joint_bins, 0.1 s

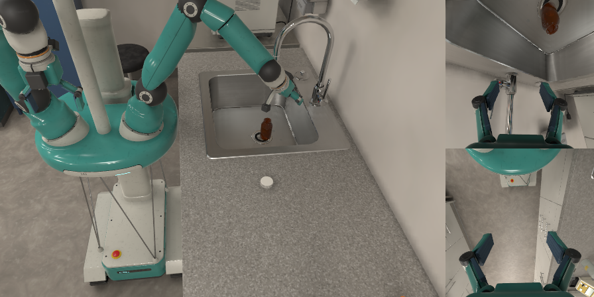R joints -47 25 68 -14 102 46, 371 14 1231, 0 0 -100, 0 100 0, 96. L joints 71 3 111 -68 43 106, 71 692 1006, -42 50 -76, -78 -63 1, 76. Torso joints 538. Camera 1047 334 1741, -70 8 -71, 11 99 1

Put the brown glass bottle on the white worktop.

128 128 128 128 128 128 255 131 131 138 122 122 143 203 128
